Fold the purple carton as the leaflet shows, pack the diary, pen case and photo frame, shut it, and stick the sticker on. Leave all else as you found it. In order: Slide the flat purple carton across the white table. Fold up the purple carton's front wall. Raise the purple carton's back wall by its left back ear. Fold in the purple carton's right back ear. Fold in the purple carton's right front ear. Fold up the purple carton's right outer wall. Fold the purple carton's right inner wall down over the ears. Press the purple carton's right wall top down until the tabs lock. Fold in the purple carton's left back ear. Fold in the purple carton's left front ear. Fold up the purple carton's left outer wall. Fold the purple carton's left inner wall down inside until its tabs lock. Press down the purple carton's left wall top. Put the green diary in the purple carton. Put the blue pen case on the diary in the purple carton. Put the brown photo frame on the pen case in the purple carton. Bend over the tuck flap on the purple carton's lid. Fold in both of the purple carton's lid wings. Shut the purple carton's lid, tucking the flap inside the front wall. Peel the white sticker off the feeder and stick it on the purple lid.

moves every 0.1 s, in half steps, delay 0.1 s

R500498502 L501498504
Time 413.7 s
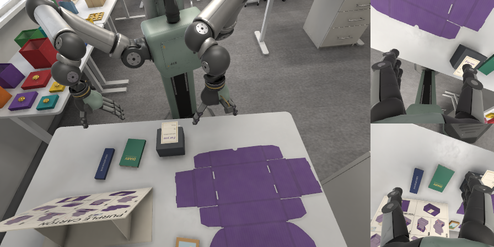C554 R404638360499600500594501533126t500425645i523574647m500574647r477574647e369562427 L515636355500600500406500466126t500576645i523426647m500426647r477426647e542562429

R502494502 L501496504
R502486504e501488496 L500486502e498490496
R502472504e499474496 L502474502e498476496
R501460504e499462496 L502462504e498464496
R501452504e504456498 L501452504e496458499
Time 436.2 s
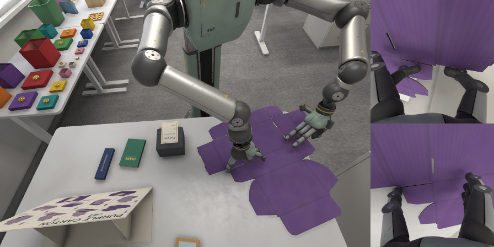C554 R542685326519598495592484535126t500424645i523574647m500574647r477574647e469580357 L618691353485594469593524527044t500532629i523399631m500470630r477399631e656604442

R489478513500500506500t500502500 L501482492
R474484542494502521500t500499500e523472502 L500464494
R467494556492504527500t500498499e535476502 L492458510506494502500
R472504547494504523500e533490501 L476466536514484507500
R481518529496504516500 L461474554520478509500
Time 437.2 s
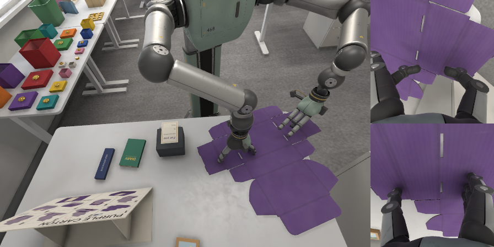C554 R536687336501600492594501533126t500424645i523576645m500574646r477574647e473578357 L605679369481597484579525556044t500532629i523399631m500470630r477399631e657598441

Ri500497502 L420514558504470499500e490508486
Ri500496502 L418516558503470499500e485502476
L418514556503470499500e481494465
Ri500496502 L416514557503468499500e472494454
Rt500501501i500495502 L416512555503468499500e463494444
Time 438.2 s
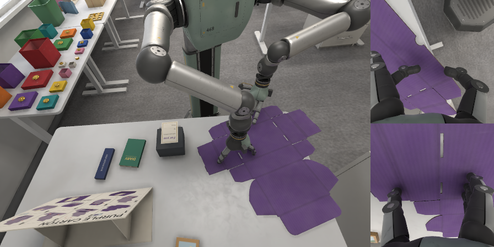C554 R536688336503600493594500533126t500423645i523576646m500574647r477574647e474578357 L568685395491598481544521587044t500532629i523399631m500470630r477399631e643594423

hold
Rt500503501i500493503
L500510500
L499532502
L501546504
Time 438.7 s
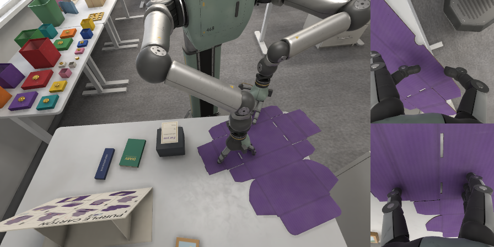C554 R536688336503600493594500533126t500424645i523575646m500574646r477574647e473578357 L568686395491598481544521587044t500532629i523399631m500470630r477399631e643595423

Ri500492503m500500501 L502550507
L504540499
Rt500504501 L509528493
Ri500491503 L512522485m500500507
L515516482m500498509
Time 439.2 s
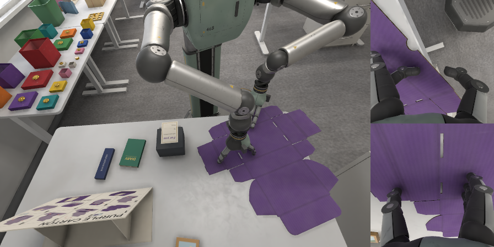C554 R536688336503600492594500533126t500424645i523576646m500574647r477574647e473578357 L568694394490597480544523587043t500532629i523399631m500471624r477399631e644601424

Ri500490504m500499500 L516510485m500495511
L514504490m500492513
Rt500504502i500489504 L511496493m500490513
L509486493m500487513
L508476488t500497498m500486511
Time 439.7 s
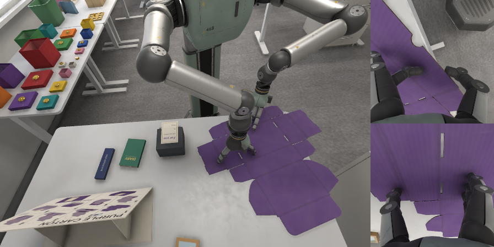C554 R536688336503600492595500532126t500424644i523576646m500574647r477574647e473578357 L569693392490597480544523587040t500534631i523399631m500476627r477399631e644600424

Ri500488505 L507470486m500486509
Rt500505503m500499500 L506466483t500494497m500490505
Ri500487505 L506462479t500493498i500499499m500508498r500499499e499466491
L508458473497500501500t500487496i500502502m500525489r500502502
L510456465492500504500t500481493i500505504m500534482r500505504
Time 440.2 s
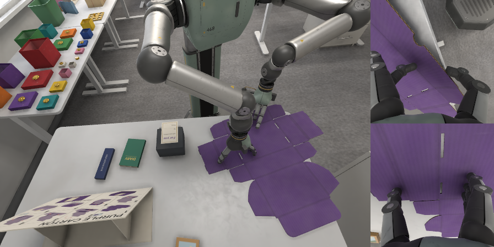C554 R536688335502600492595500531126t500424645i523576646m500574647r477574647e474578357 L571685388490598480544522587049t500534630i523400631m500467636r477400631e645593424

Rt500505502i500486505 L511458464490500505500i500507506m500524487r500507506
L512464460490500505500t500504501i500496496m500486502r500496496
L512472460490500505500t500509503
L513478458487502506500t500512504
Ri500485505 L515486459485500505500t500508502
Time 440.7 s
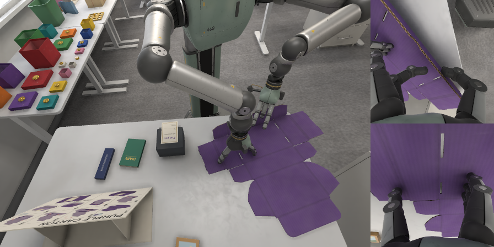C554 R536688335502600492595500531126t500424645i523576646m500574646r477574647e474578357 L574676379486595472543532585038t500531630i523400631m500475630r477400631e650590429

L517494457485500505500
Rt500505501i500484505 L517500457487500506500
L517508457492500506500t500499500
Ri500483505 L517516459495500502500t500497499e501506503
L515522463t500496499
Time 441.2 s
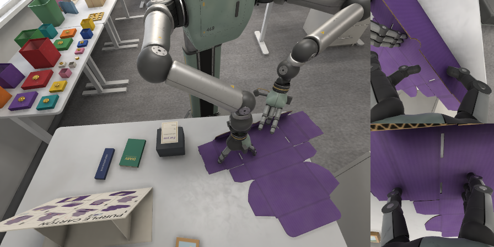C554 R536688335503600492595500531126t500424645i523576646m500574646r477574647e474578357 L578676369481591463540542582049t500537630i523398629m500470630r477398629e652593433

L510518472t500496499
Ri500482505 L505510487t500496499
Lt500496500
Rt500505502 Lt500496501
Lt500495501
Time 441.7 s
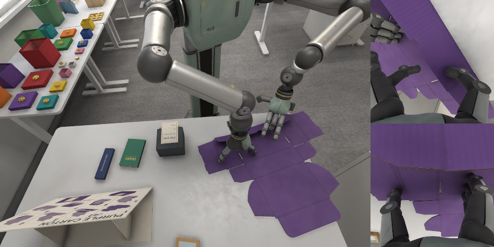C554 R536688335503600492595500531126t500425644i523575646m500574647r477574647e474578357 L579679365481591463540542581046t500534628i523398629m500470630r477398629e652594432

Ri500482506m500500501 Lt500495502
hold
Rt500505503m500501500 Lt500495502
hold
Ri500481506
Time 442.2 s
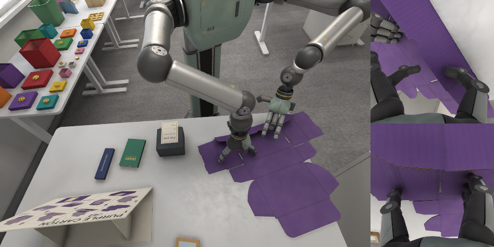C554 R536688335503600492595500531126t500425645i523575646m500574647r477574647e474578357 L580680365481591463540541582044t500532629i523398629m500470630r477398629e652594432

L501488496498506499500
L502466507501514498500
Rt500504502 L507448515503522497500
L512442513505530498500
Rt500504501 L529458497506534496500t500500501
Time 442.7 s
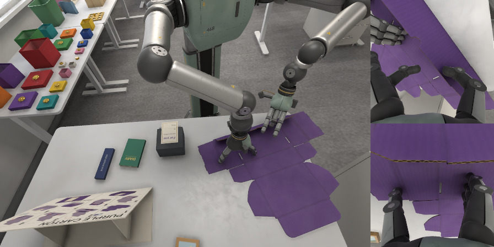C554 R536687335503600492595500531126t500425646i523575646m500574647r477574647e474578357 L581672367479592467550540577041t500529630i523398629m500470630r477398629e654588435

Ri500481506 L550486480506534494500t500501500
L562506469506532494500t500502499
L568514465506532494500t500503498e494486492
Ri500480506m500499500 L568516465507532492500
L566514464505532491500
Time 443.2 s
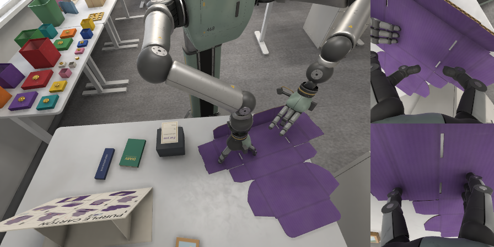C554 R536688335503600492595500531126t500425645i523575646m500575647r477574647e474578357 L594671362475594478572533561042t500530630i523398629m500470630r477398629e654584435

L564518464505530491500t500501500
L565528460505530493500
L561538454502528494500
Ri500480506 L559546449502526494500
Rt500504502 L543538458501520496500
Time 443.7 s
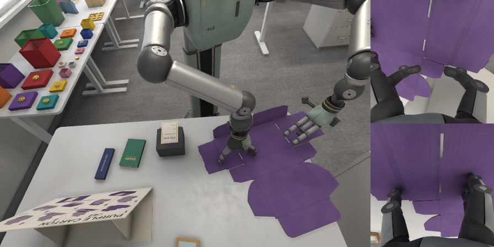C554 R536688335503600492595500531126t500425645i523575646m500574647r477574647e473578357 L612678351476597489588526540044t500532629i523398629m500470630r477398629e648584427

L521518478
hold
hold
Ri500480506
L499508491496502505500
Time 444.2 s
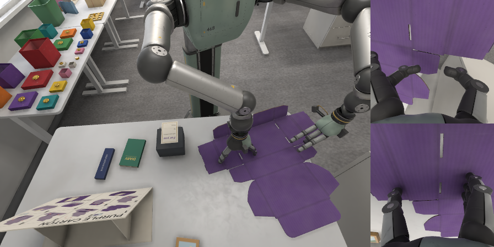C554 R537687336503600492595500531126t500424645i523574647m500574647r477574647e473578357 L617683346477597492592524532044t500532629i523398629m500470630r477398629e643586421

Rt500504501 L498526476493508519500
L497542473492508529500
L497546486491504531500
L495538496492500523500
Ri500479506 L486520497494500511500
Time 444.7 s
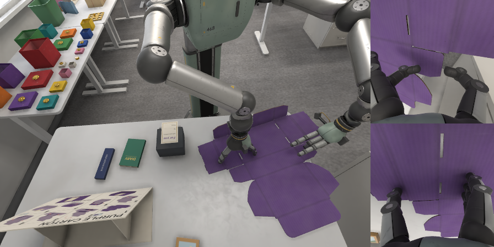C554 R536688335503600493595500532126t500424645i523574647m500574647r477574647e473578357 L617690341459591489587542526044t500532629i523398629m500470630r477398629e640594420

L479504494
L475496493
L478488496502500501500
L489478500501500503500
Ri500479505 L496468501502502507500
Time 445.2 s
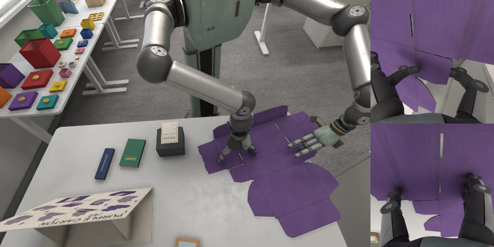C554 R536688335503600493595499532126t500424645i523574647m500574647r477574647e473578357 L612691340455588487584547525044t500532629i523398629m500470630r477398629e640596420

Rt500504502 L497464503502506511500
L491462501503508514500
L487464500505508515500
L482468498505506515500
Ri500480506 L478474496504506512500t500499499e472492477
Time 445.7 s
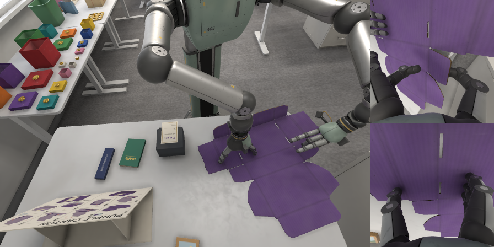C554 R537688336503600493595499532126t500424645i523574646m500574647r477574647e473578357 L610683340445583492580555522044t500532629i523398629m500470630r477398629e638593418

Rt500504502 L478482496503506510500e474496478
L482494498504504508500e473502480
L490502498502502505500
Rt500504502
Lt500499500
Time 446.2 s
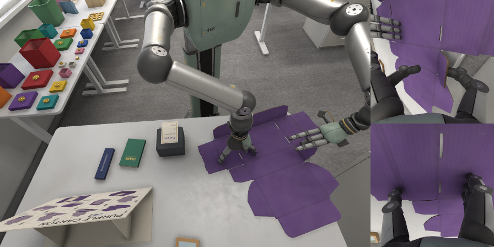C554 R537687336503600492595500532126t500424645i523574646m500574647r477574647e473578357 L606679339438578496576561521044t500532629i523398629m500470630r477398629e633592413

hold
hold
Ri500480506
hold
L497502503
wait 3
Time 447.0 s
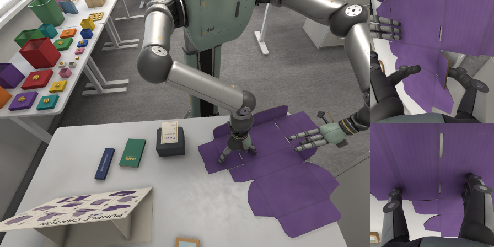C554 R537687336503600492595500532126t500425645i523574647m500574647r477574647e474578357 L606680339438578496576561521044t500532629i523398629m500470630r477398629e633593413

Rt500503501 Lt500499500m500503500
Lm500505500
hold
Lm500505500
Lm500505500
Lm500505500
Lm500505500
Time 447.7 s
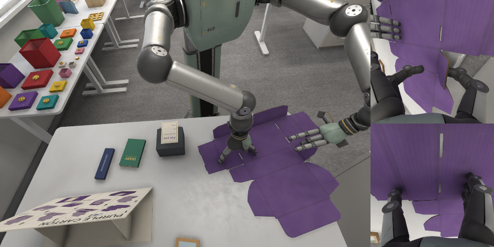C554 R537687336503600492595500532126t500424645i523574647m500574647r477574647e473578357 L606680339438578496576561521036t500532629i523398629m500478630r477398629e633593413

Lt500499500m500505500
Lm500505500
Rt500503501 Lm500505500
Lm500505500
Lm500505500
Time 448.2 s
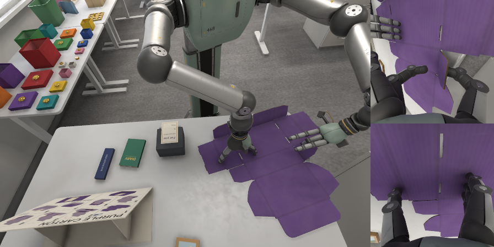C554 R537687335503600492595500532126t500424645i523574647m500574647r477574647e473578357 L606680339438578496576561521028t500531629i523398629m500485630r477398629e633593413

Lm500505500
Lm500505500
Lt500504501m500505500
Lt500504502m500505500
Lm500505500
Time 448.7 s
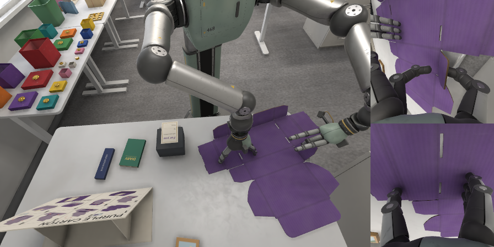C554 R537688335503600492595500532126t500424645i523574647m500574647r477574647e473578357 L606680339438578496576561521023t500534630i523398629m500493631r477398629e633593413

Lt500497500i500501502m500505497r500501502
Lt500490497i500504504m500511491r500504504
Lt500483494i500506505m500517485r500506505
Lt500484494i500508506m500516487r500508506
L497498501t500482492i500508506m500516493r500508506
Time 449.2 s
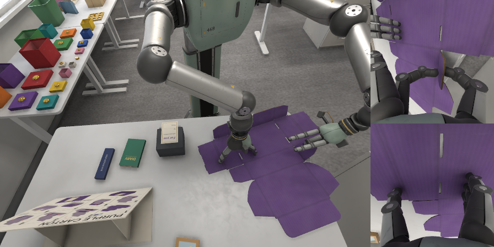C554 R537688335503600493595499532126t500424645i523574647m500574647r477574647e473578357 L606680339438578496576561521000t500525628i523405636m500507620r477405636e633593413

Li500505503r500505503
Lt500484492
Ri500480506 L492500504498504495500t500482490i500499500m500513492r500499500
L488496509491508484500m500514491
L488494515483510481500m500514489
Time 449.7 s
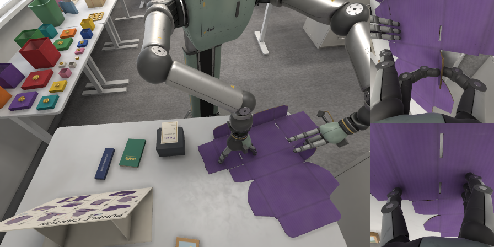C554 R537688335503600493595499532126t500424645i523574647m500574647r477574647e473578357 L605679339442581495580558517000t500524629i523412641m500507624r477412641e635591415

L491494520481514489500i500499500m500515489r500499500
L492494523478516496500t500483490i500502501m500515488r500502501
L494496523478516496500i500502501r500502501
L493498525478516496500i500500499r500500499
L493498525479516494500m500516486
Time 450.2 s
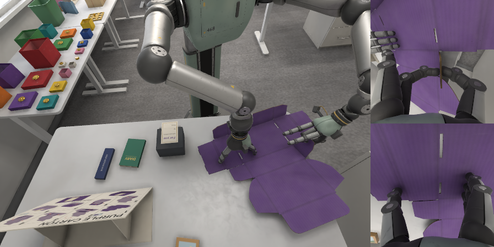C554 R537688336503600493594499533126t500424645i523574647m500574647r477574647e473578357 L604678344447584486585553496000t500524630i523416643m500507625r477416643e647589426

L492500527479516494500
Ri500481506 L491502526477518492500
L492504527478518490500i500495497m500517484r500495497
L491508526479518488500
L491512526481518487500
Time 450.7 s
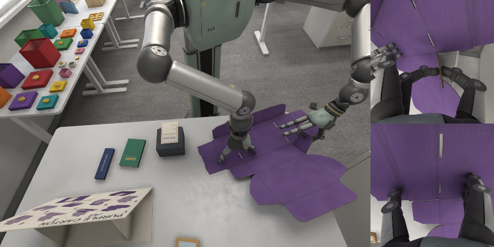C554 R537687336503600493594499534126t500424645i523574647m500574647r477574647e473578357 L604678349450584477586544476000t500524630i523415643m500506626r477415643e654589434

L491516526482518485500
L493520525480518484500t500483491m500517482
L491522526481516482500
L491526526481516482500
Ri500481505 L492528523481516481500
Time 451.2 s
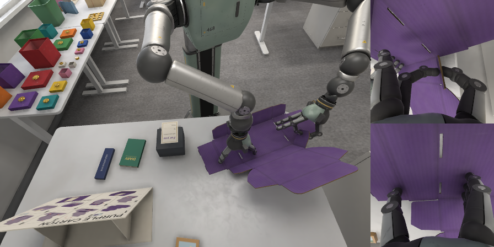C554 R537687336503600493594499534126t500424645i523574647m500574647r477574647e473578357 L604680354460585466586523455000t500524628i523412641m500506625r477412641e659589443

L492532523482512479500
L489532519480506480500t500484493m500517484
Ri500482505 L488534517479504482500e507512515
Rt500503502 L490534509479504482500e502516507
L492532505486502486500
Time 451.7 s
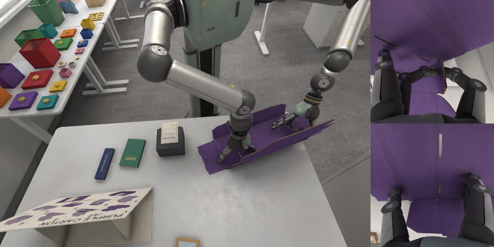C554 R537687336503600493594499533126t500424645i523573647m500574647r477574647e473578357 L604685358473583450586497449000t500523627i523411640m500507622r477412641e661591448

L491524501495502492500t500484493m500514493
Ri500483505
Rt500503501
hold
Ri500484505
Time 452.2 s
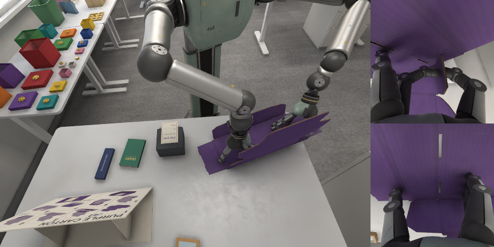C554 R537687336503600493594500533126t500424645i523573647m500574647r477574647e474578357 L604685358474582449586495449000t500523628i523409639m500507623r477412641e662591449

R492510499 L490528503499502497500
R490492498 L490532503504502501500
R484476496494498504500i500484504 L490532503504502501500
R476468491491492497500t500500499i500489503
R471468487489484490500t500498499i500500499 L492530504501502496500
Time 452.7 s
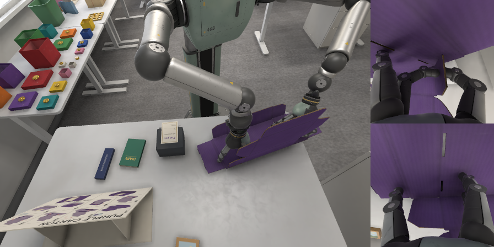C554 R534683335503599490593501535126t500427646i523559651m500574647r477574647e469575357 L604686357471582450586499449000t500523627i523409639m500506622r477412641e662592449

R466470483488480485500i500512497
R462474482489478483500i500514496e417482513
R462474482489478483500i500512497e417484517
R471480485490484486500i500506498
R486490493
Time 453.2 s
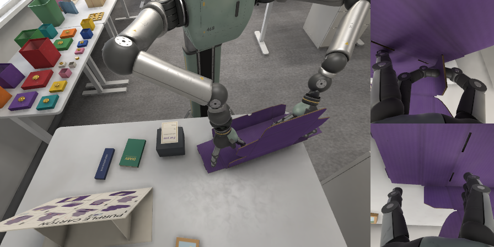C554 R525676331519596482585493552126t500425645i523573648m500574647r477574647e449571361 L604686357471582450586499449000t500523627i523410639m500506622r477412641e662592449

R497498497499498497500i500501499
hold
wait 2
Ri500502499r500502499
Ri500509496r500510496
Ri500514493r500517491
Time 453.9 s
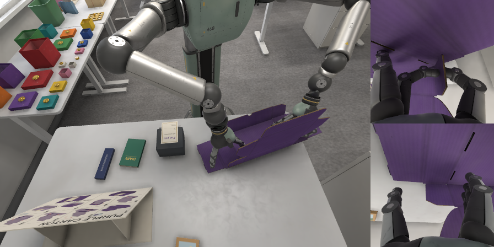C554 R525676331521596481584492553126t500424645i523574646m500574647r477574647e447571361 L604686357471582450586499449000t500523627i523410639m500506622r477412641e662592449

Ri500519489r500515492
Ri500515491r500516490
Ri500512491r500515489
Ri500509494
Ri500507495
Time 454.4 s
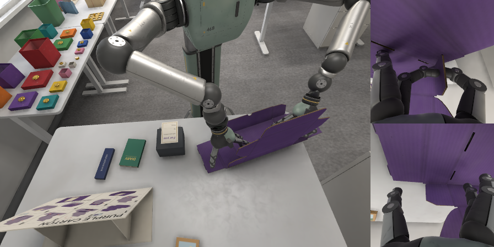C554 R525676331521596481584492553126t500424645i523596634m500574647r477600632e448571361 L604686357471582450586499449000t500523627i523410639m500506622r477412641e662592449

Rr500503497
R496502499498496499500t500503500m500497500 L492530504503500499500
R493502495496490499500t500507500i500500499m500493500 L492534504504500501500
R491504495494488498500t500510500m500491500 L492534504504502501500
R492504493492486497500t500511499m500490499
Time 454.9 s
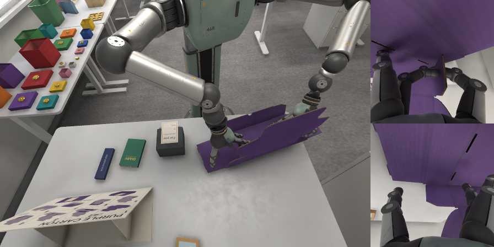C554 R524676331522596481582493556125t500428645i523602630m500570647r477600632e446571361 L604686357470582451586501449000t500523627i523410639m500506622r477412641e662592449

R492504493492486497500t500509499m500490499
R492504493493486495500t500508500m500490500 L492532504503500497500
R491504495493484495500t500506500m500489500
R491504495492484497500t500506500m500489500
R492504493492486497500t500507500m500488498e478512507
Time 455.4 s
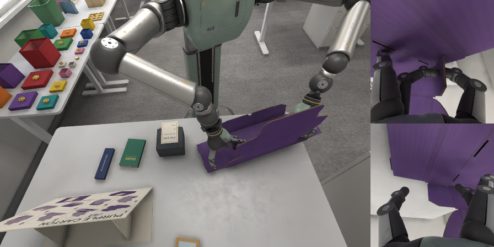C554 R522677329528593477572495569093t500442645i523598633m500552647r477600632e440573363 L604686357469582452586502449000t500523627i523410640m500506622r477412641e661592449

R494504494492486497500t500508499m500489493e474522508
R491504495492486497500t500508499m500489489
R492504493492486497500t500508499m500490486
R492504493493484495500t500509496m500496493
R491504495493484495500t500509493m500496495
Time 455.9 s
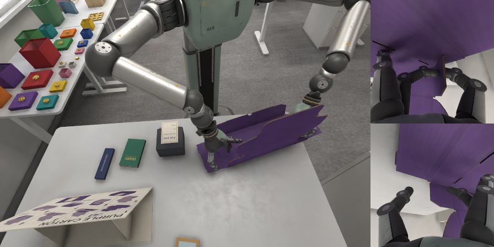C554 R521678328533591475562499578064t500452644i523598633m500534633r477600632e434577365 L604686357469582452586502449000t500523627i523411640m500506622r477412641e661592449

R491504495492486497500t500509490m500497498
R492504493492486497500t500509487
R504508489494488498500t500509492m500499500
R521514482497494497500t500505500i500503497m500492497r500501499
R534518476t500496503i500505496m500499500r500503497
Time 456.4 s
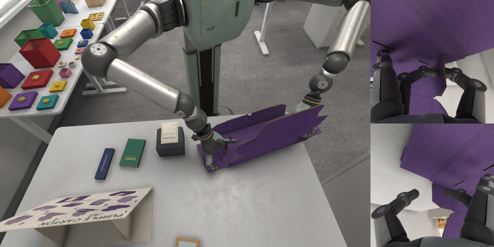C554 R520679326538589474552502585046t500467631i523598633m500531631r477600632e433579366 L603686357469582452586502449000t500523627i523411640m500506622r477412641e661592449

R536520477t500499498r500503497
R533516484t500502497m500501500
R531508496t500506498i500501499m500491497r500501499
R531504503t500499500i500502498m500501500r500503497
R528502504t500501499r500503498
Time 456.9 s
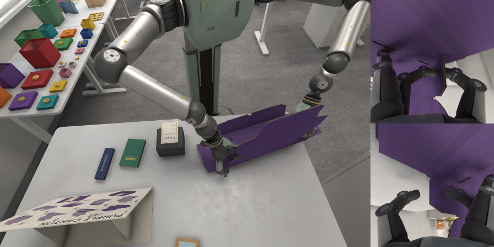C554 R529683322539588474552502585038t500469630i523600631m500525629r477598633e442581362 L604686357469582452586502449000t500523627i523410640m500506622r477412641e661592449

R528502504i500503497e531494490
R528504504m500503501r500504496e531498490
R519500513506506500500i500503497
R499496527517518500500
R488494538523526500500
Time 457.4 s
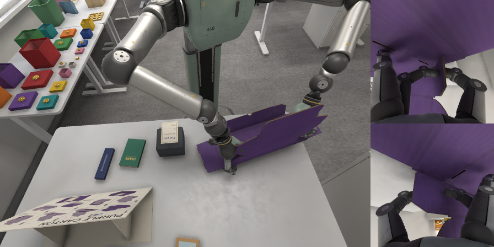C554 R536683324538589475554501584043t500469629i523600631m500530631r477602630e447581360 L604686357469582452586502449000t500523627i523410640m500506622r477412641e661592449

R489494543525528501500
R500494542527528501500
R513496541526528503500
R526496539526528505500
R532496535525528507500
